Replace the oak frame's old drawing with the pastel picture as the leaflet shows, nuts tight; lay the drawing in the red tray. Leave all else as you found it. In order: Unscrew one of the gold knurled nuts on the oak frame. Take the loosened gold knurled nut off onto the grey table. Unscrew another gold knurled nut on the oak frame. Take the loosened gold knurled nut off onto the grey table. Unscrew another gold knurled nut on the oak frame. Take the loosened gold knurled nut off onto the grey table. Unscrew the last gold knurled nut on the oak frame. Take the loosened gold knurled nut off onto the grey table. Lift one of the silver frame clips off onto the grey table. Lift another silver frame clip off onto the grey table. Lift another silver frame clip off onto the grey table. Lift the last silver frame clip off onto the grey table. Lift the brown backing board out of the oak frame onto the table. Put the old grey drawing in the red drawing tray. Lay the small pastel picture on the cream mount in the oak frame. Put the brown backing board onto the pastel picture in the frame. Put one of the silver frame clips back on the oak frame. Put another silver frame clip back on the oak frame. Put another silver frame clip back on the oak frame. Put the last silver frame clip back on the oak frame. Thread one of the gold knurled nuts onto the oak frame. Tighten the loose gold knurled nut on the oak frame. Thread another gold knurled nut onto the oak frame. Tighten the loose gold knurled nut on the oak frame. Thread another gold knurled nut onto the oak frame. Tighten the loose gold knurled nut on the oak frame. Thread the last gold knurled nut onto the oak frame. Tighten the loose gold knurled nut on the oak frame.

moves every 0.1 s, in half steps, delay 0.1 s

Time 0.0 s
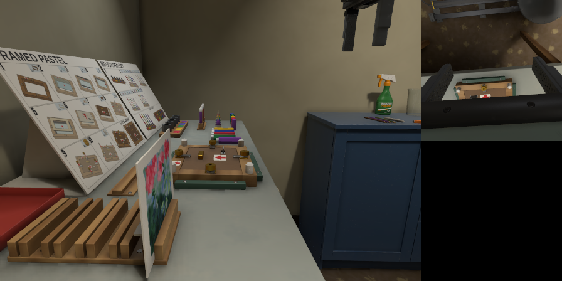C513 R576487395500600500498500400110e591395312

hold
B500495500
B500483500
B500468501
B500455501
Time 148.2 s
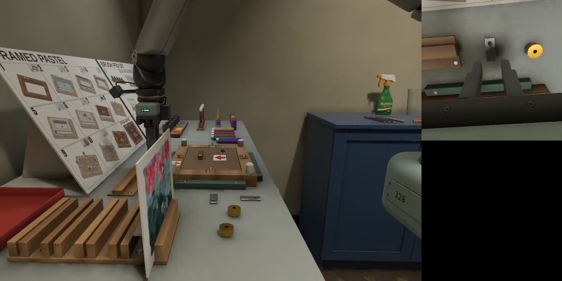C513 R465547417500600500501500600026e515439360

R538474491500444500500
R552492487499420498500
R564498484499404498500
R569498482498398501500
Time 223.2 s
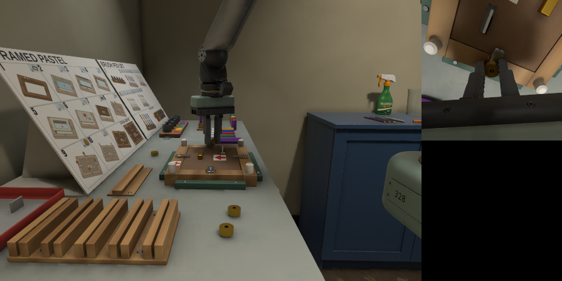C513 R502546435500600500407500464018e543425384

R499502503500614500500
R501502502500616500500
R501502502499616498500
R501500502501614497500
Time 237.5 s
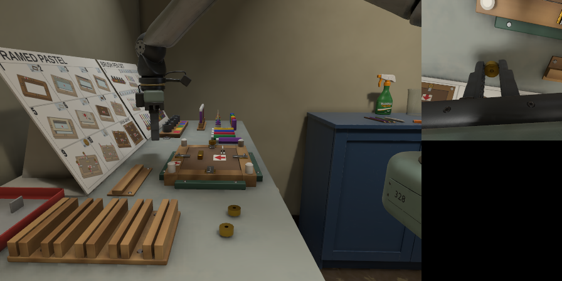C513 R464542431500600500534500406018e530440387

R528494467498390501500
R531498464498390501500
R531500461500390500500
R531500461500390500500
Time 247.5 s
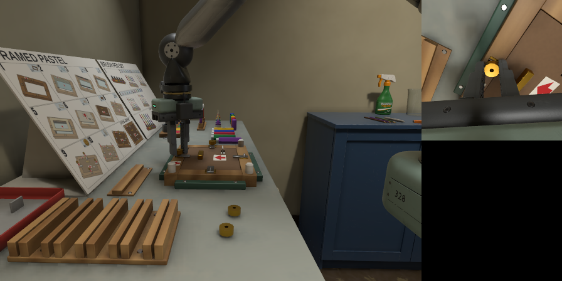C513 R482546410500600500589500545018e550430395

R500500500500614500500
R500500500500616500500
R500500500500616500500
R500500500500614500500
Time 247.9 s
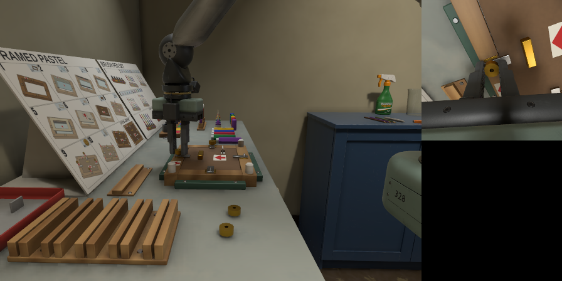C513 R482546410500600500591500459018e545426387

R500500500500614500500
R500500500500614500500
R500500500499614498500
R500500500499614498500
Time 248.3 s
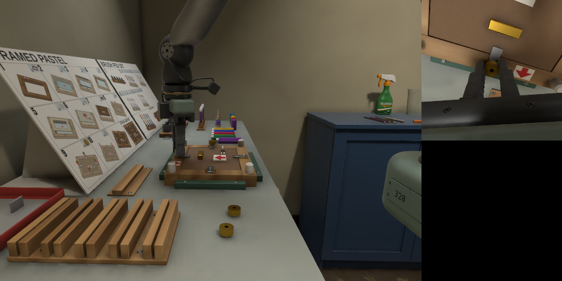C513 R482546410500600500526500403018e539424379

R500500500500616500500
R500500500500614500500
R500500500500614500500
R500500500499614498500
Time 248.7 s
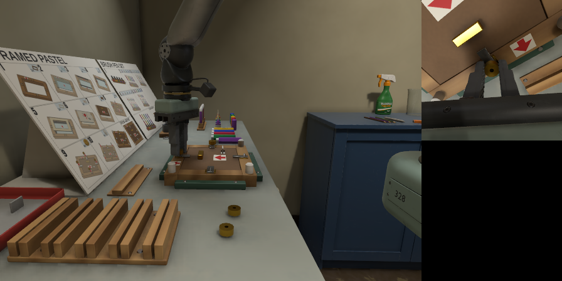C513 R482546410500600500441500419018e534424372

R500500500499614498500
R500500500502616499500e480506470
R500500500502616499500
R500500500500614500500
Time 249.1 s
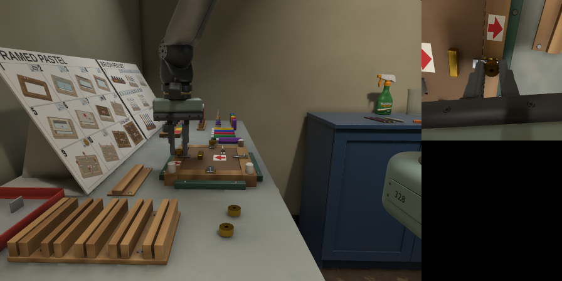C513 R482546410500600500400500495018e529425364

R500500500500614500500
R500500500500614500500
R500500500500614500500
R500500500500614500500
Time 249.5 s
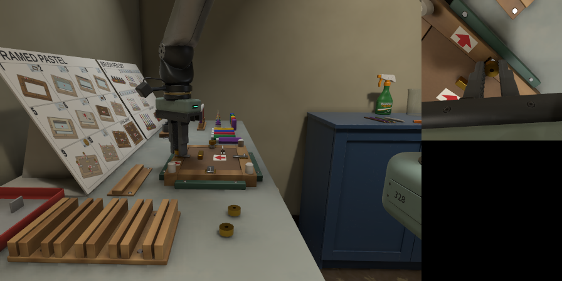C513 R482546410500600500433500574018e523427357

R500500500502614499500
R500500500501614497500
R500500500499614498500
R500500500500610500500
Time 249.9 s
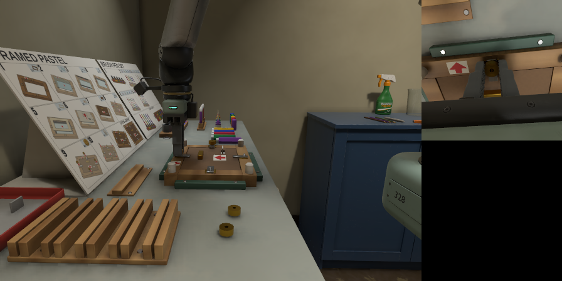C513 R482546410500600500515500599018e518431349

R500500500500588500500
R500500500500560500512
R500500500502532499500
hold
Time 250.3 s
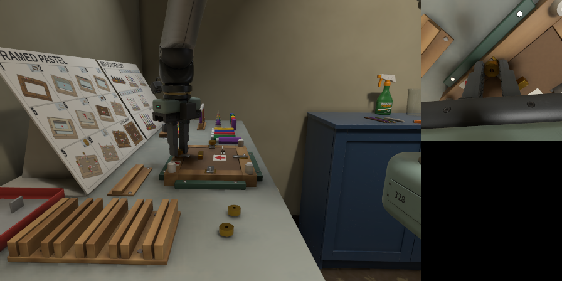C513 R482546410500600500568500574031e514435344

R502502499500500500500
hold
R500500500
hold
hold
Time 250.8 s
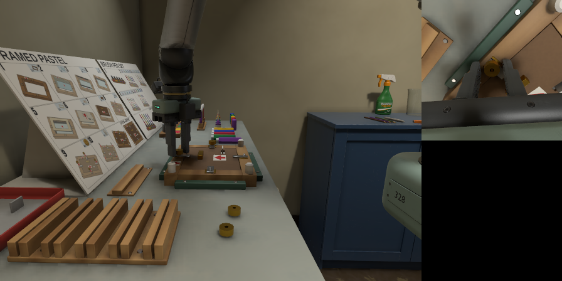C513 R482546410500600500569500573030e513435343

R500500500500450500500
R500500500500402500500
R501500502500386500500
R500500500500386500500
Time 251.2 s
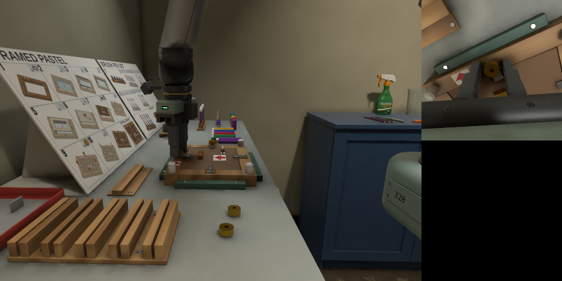C513 R482546410500600500527500596030e516433346

R500500500500386500500
R500500500500384500500
R500498500498384501500
R500500500498386501500
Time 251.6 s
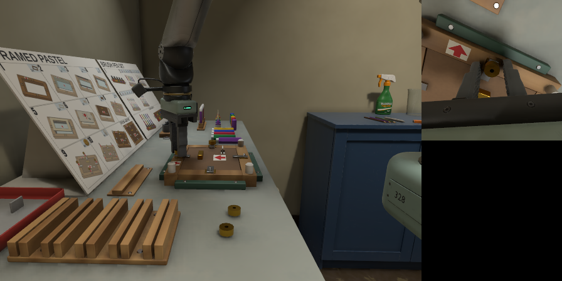C513 R482546410500600500442500581030e521428353

R500500500500386500500
R500500500500386500500
R500500500500386500500
R500500500500386500500
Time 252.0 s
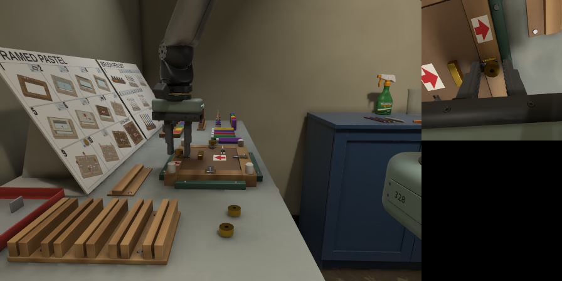C513 R482546410500600500400500507030e526425361

R500500500500386500500
R500500500500386500500
R500500500500386500500
R500500500500386500500
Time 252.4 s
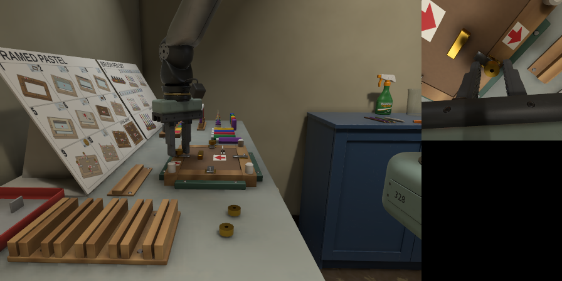C513 R482546410500600500432500427030e532424369

R500500500500386500500
R500500500500384500500
R502500499500384500500
R502500499500386500500
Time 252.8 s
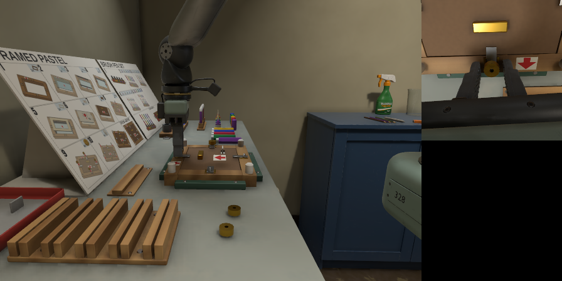C513 R482546410500600500515500401030e537424376

R500500500500386500500
R500500500500386500500
R500500500500386500500
R500500500500386500500
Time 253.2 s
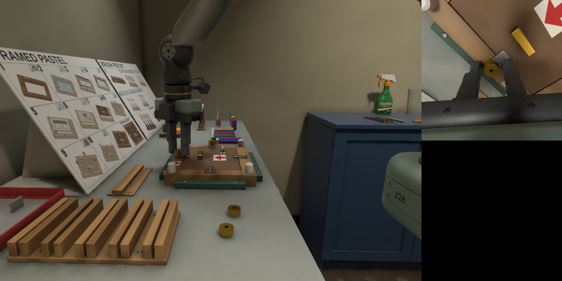C513 R482546410500600500586500449030e543425384

R500500500500386500500
R500500500500386500500
R500500500500386500500
R500500500500390500500e528522540
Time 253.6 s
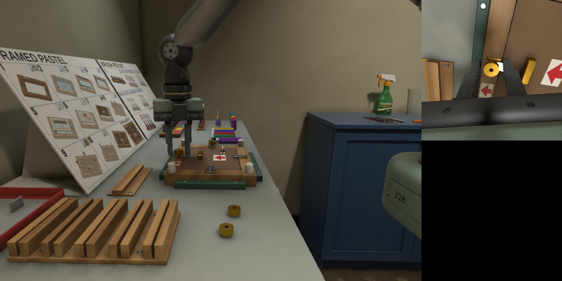C513 R482546410500600500594500534030e548428391

R500502500500412500500
R500502500498440501470
R499500498498470501500
R500500500500492500500
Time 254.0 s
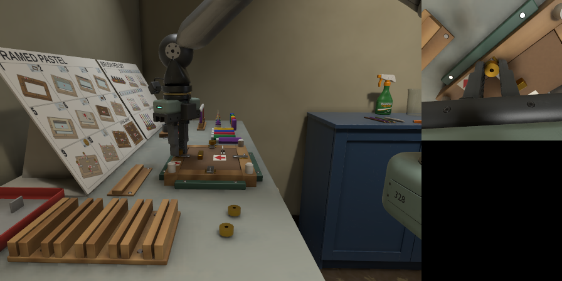C513 R482546410500600500559500581019e553432398

hold
R500500500500508500500
R500500500500550500500
R500500500500594500500
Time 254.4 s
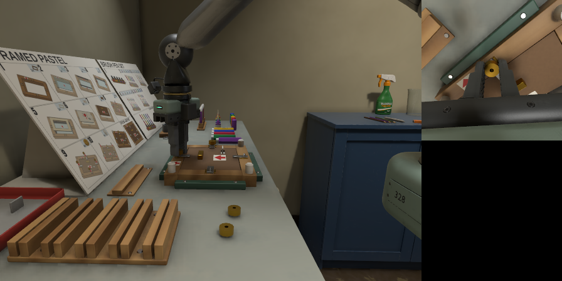C513 R482546410500600500564500577018e553432398

R500500500500612500500
R500500500500614500500
R500500500500614500500
R500500500502616499500
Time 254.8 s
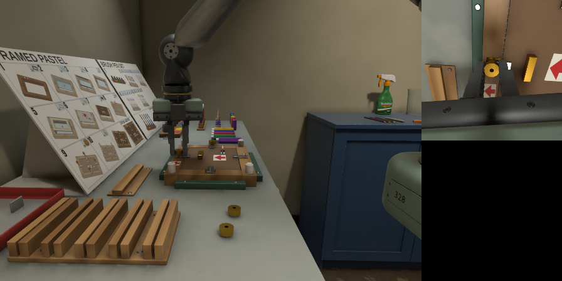C513 R482546410500600500600500503018e548428391

R500500500501616497500
R500500500499614498500
R500500500500614500500
R502500499500614500500
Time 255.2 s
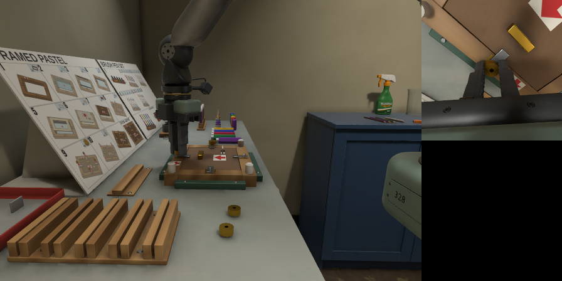C513 R482546410500600500565500424018e542426383

R502500499500614500500
R502500499499616498500
R502500499499614498500
R502500499499614498500
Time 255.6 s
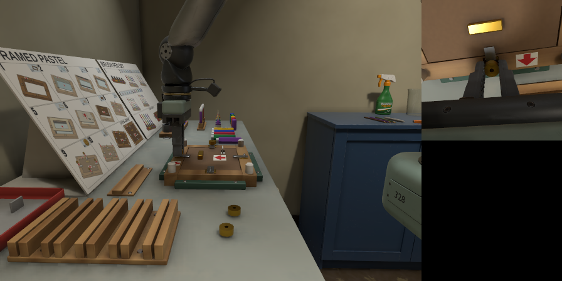C513 R482547410500600500481500402018e537424376

R502500499499614498500
R502500499499616498500
R502500499499616498500
R502500499500614500500
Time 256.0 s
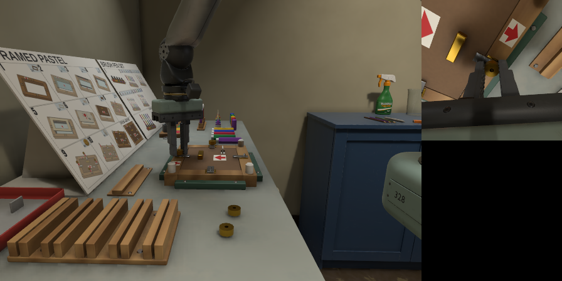C513 R482547410500600500412500453018e531424368

R500500500502614499500
R500500500499614498500
R500500500500614500500
R500500500502614499500
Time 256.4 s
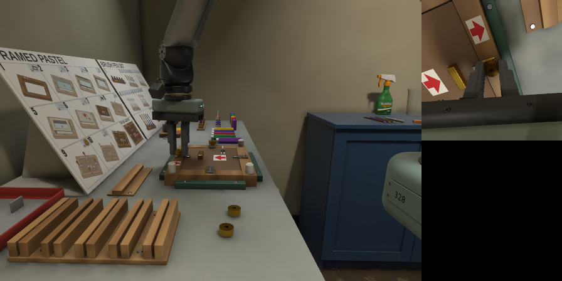C513 R482547410500600499408500538018e526426360

R500500500502614499500
R500500500500614500500
R500500500500616500500
R500500500500614500500
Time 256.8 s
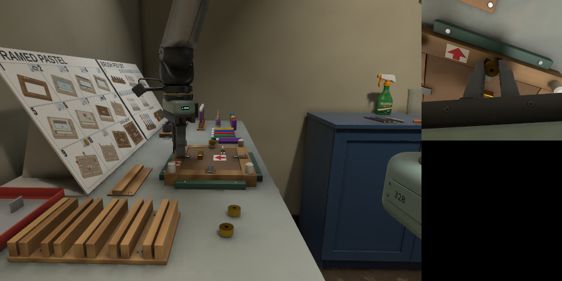C513 R482547410500600500471500596018e520429352

R500500500500614500500
R500500500500610500500
R500500500500588500500
R500500500499560498512
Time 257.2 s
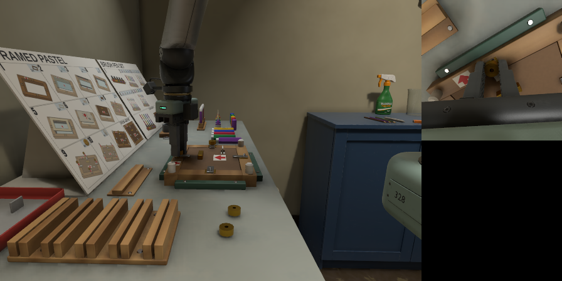C513 R482547410500600500552500585018e515433345

R500500500499532498500
hold
R500500500
hold
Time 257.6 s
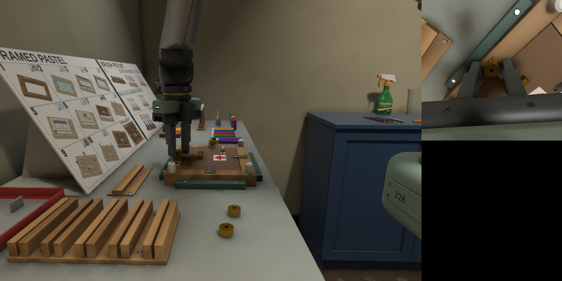C513 R482547410500600499569500572030e513436343

hold
R500500500500450500500
R500500500500400500500
R501500502501386502500
R500500500501386502500
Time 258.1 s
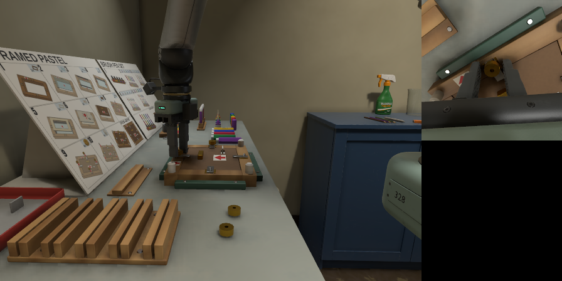C513 R482547410501600500537500593030e515433346

R500500500500386500500
R500500500500384500500
R500500500500384500500
R500498500500386500500
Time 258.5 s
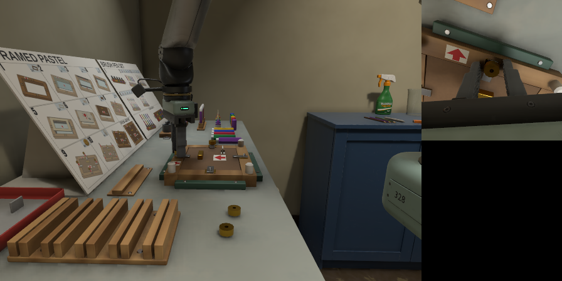C513 R482547410500600500451500587030e520429353

R500498500499386498500e528486540
R500500500499386498500
R500500500498386501500
R499500498498386501500
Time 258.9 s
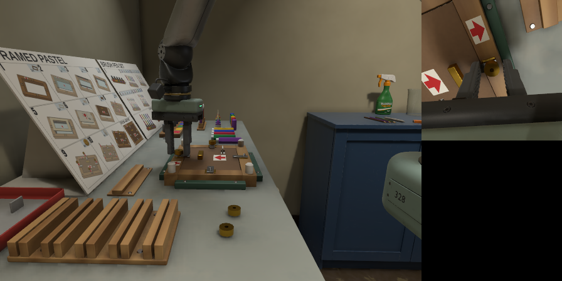C513 R482547410501600500402500518030e526426361

R500500500500386500500
R500500500500386500500
R502500499500384500500
R502500499500384500500
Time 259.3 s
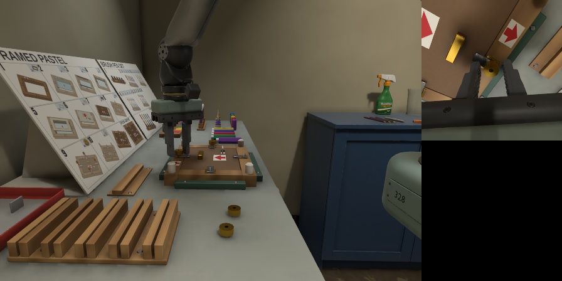C513 R482547410500600500424500435030e532424369

R500500500500386500500
R501500502500386500500
R500500500500386500500
R500500500499386498500
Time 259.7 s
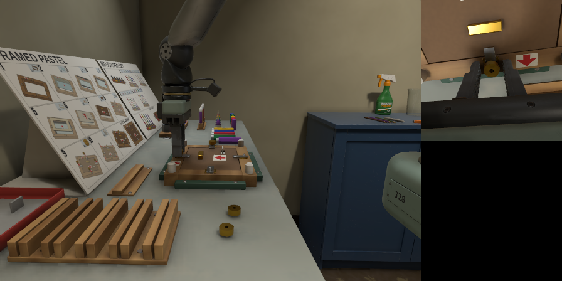C513 R482547410500600500503500400030e537424376

R500500500499386498500
R500502500498386501500
R500500500498386501500
R500500500500386500500
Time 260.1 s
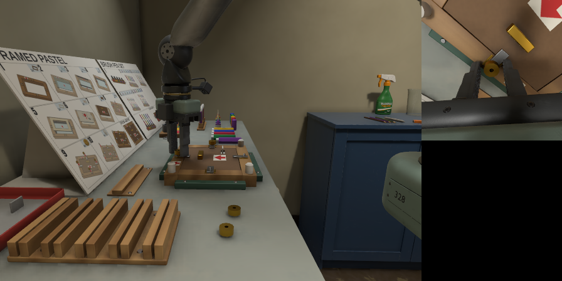C513 R482547410500600500580500440030e542426384

R500500500501386502500
R500500500500386500500
R500500500500386500500
R499502498498390501500
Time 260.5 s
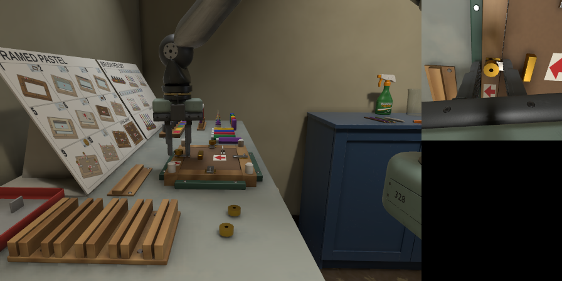C513 R482546410500600500597500523030e548428391

R500500500498412501500
R500500500500440500470
R500500500500468500500
hold
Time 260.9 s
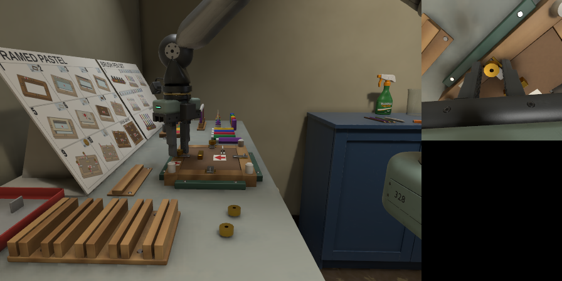C513 R482547410500600500561500579019e552432397

hold
R500500500500510500500
R500500500500548500500
R500500500500588500500
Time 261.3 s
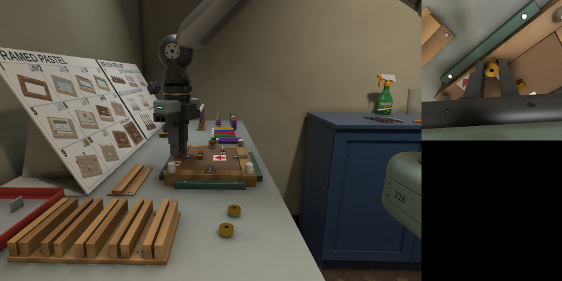C513 R482547410500600500560500580018e552432397

R500500500500606500500e482484474
R500500500500608500500
R500500500500608500500
R500500500502608499500
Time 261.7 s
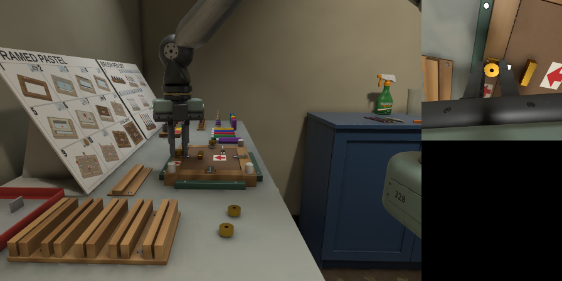C513 R482547410500600500598500518018e548428392

R500500500502608499500
R500500500500608500500
R500500500500608500500
R500500500499608498500
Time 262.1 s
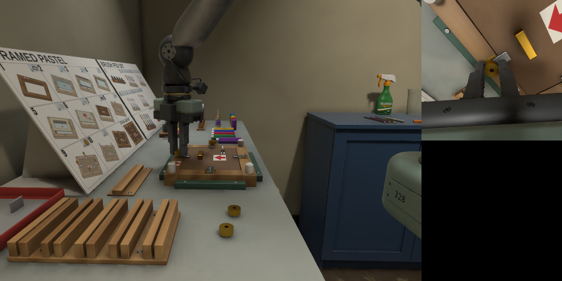C513 R482547410500600500579500439018e543426384

R500500500499608498500
R500500500500608500500
R502500499500608500500
R502500499499608498500
